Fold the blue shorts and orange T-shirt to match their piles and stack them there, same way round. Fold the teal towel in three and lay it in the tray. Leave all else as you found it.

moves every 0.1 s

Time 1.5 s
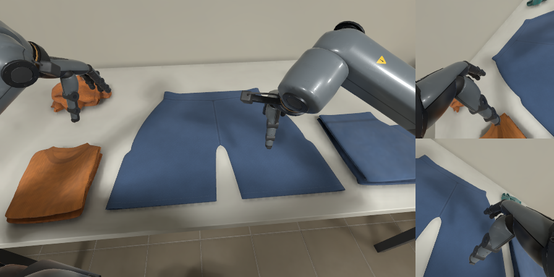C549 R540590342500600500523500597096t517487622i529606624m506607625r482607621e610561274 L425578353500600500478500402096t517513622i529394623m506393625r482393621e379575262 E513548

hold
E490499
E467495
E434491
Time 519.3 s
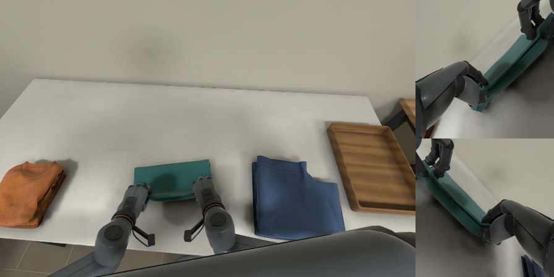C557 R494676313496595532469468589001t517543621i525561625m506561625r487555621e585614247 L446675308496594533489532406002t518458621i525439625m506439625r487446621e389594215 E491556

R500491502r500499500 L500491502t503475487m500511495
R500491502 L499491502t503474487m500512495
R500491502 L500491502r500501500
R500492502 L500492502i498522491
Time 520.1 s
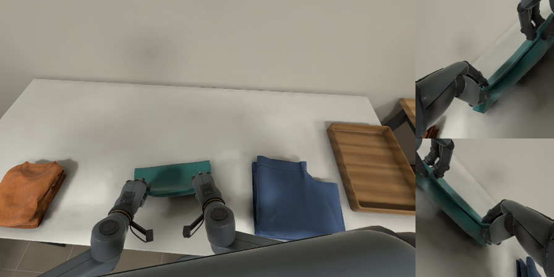C557 R494670314497594533469468590001t517543621i525561625m506561625r487554621e586614247 L446669309496594533489532406002t518458622i525440625m506440625r487447621e387592216 E491556

hold
hold
R500495503 L499496503
R499490506 L499492506499500499500
R498488508499500500500 L498489507
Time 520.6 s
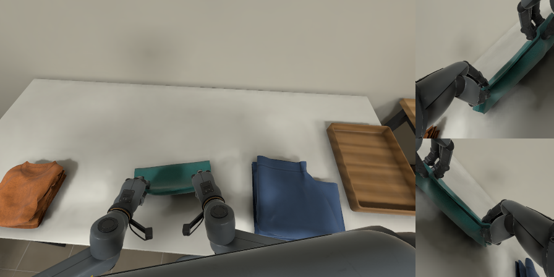C557 R494668316496594533469468589001t517543621i525561625m506561625r487554621e586614248 L446667311497595532490532406002t518458622i525440625m506440625r487447621e386591216 E491556

R498489508e500500508 L498489508499500500500
R499488508499500500500 L498489508
R499488509 L499489508499500500500
R499487510499500500500 L499488509499500500500
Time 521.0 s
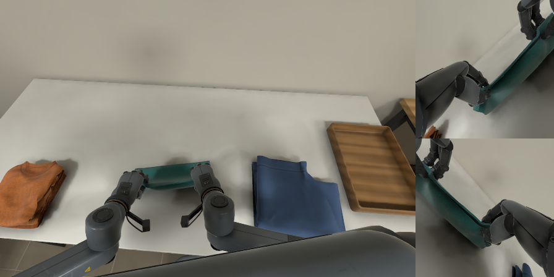C557 R493662319497595531469469590001t517543621i525561625m506561625r487554621e586614250 L445662314497595531490530405002t518458622i525440625m506440625r487447621e384589219 E491556

R498487509 L498488509499500500500e494493511
R498487510499500500500 L498487510498500500500
R499487511498500500500 L498487510
R498487511498500500500 L499487511498500500500
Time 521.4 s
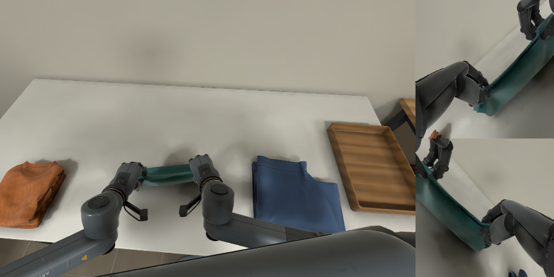C557 R492657324496596529469471591001t517543621i525561625m506561625r487554621e585614253 L445657318497596529490528405002t518458622i525440625m506440625r487447621e382586223 E491556

R498487511498500500500t504526486 L498487512498500500500
R498486512498500500500i498479491 L498486512498500500500
R498486512497500499500 L498486512498500499500m500512495
R498486513 L498486512498500500500
